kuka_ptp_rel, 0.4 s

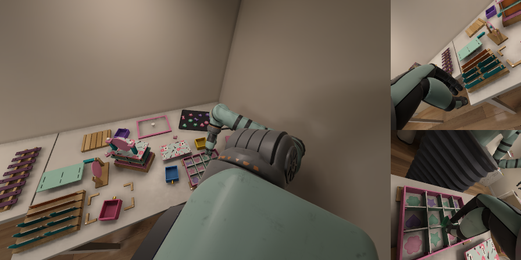R joints -31 49 24 116 133 -120 -58, 161 -417 83, 0 0 -100, -11 99 0, 0, tips 13 30 105, 13 48 106, 5 37 58. L joints 20 15 8 128 79 -136 44, 423 238 196, 0 0 -100, -93 38 0, 14, tips 13 -26 105, 17 -52 106, 3 -52 106. Torso joints 311. Base. Head -59 46. Camera 64 -70 638, 31 -59 -75, -85 -52 5

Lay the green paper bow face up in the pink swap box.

R: PTP_REL {A1 0.85, A2 3.26, A3 -7.04, A4 6.46, A5 0.30, A6 -3.60, A7 -3.39}
R: GRIP(0.0)
L: PTP_REL {A1 0.06, A2 0.04, A3 0.01, A4 0.01, A5 0.10, A6 -0.08, A7 0.10}
L: GRIP(14.1)
